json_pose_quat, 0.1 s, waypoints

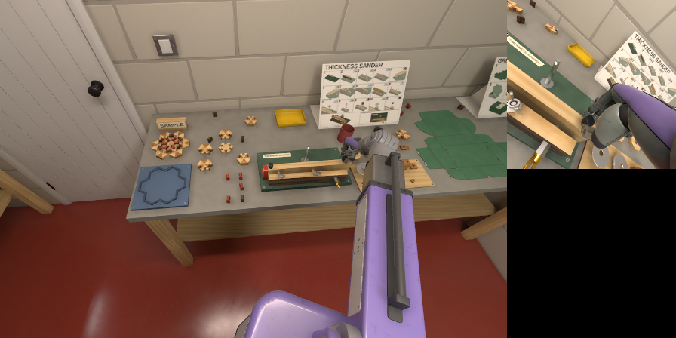R 714 50 112, 1 0 -100, 91 42 1, 12, tips 15 33 122, 24 60 122, 7 60 123, -8 29 64, -17 31 56. Base. Camera 27 196 828, 57 20 -80, 33 -94 0
{"arm": {"position": [0.714, 0.050, 0.112], "rotation": [0.006, 0.539, 0.842, 0.001], "gripper": 0.012, "thumb": [0.015, 0.033, 0.122], "index": [0.024, 0.060, 0.122], "middle": [0.007, 0.060, 0.123], "ring": [-0.008, 0.029, 0.064], "little": [-0.017, 0.031, 0.056]}, "base": [0.000, 0.000, 0.000]}

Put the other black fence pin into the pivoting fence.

{"arm": {"position": [0.714, 0.051, 0.105], "gripper": 0.000, "thumb": [0.015, 0.046, 0.117], "index": [0.023, 0.056, 0.122], "middle": [0.006, 0.049, 0.118], "ring": [-0.008, 0.028, 0.063], "little": [-0.016, 0.032, 0.057]}}
